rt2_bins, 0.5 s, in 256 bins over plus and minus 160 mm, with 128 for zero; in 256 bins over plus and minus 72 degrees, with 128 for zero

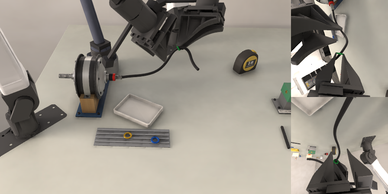R 194 39 119, 19 65 -74, -98 15 -11, 43. L 225 96 142, 30 -70 -65, -2 68 -73, 19. Camera 586 -431 491, -52 56 -65, 73 68 0

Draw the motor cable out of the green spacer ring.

0 135 145 97 131 128 132 109 128 128 128 128 128 128 225
